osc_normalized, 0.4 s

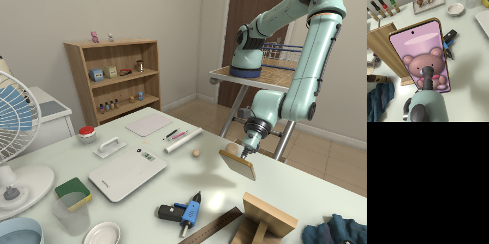R 883 216 140, 78 1 -63, -1 -100 -3, 0. Camera 1268 335 471, -68 -56 -48, -64 77 2

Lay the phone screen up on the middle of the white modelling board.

[-0.145, -0.565, -0.041, -0.005, 0.228, -0.002, 1.00]
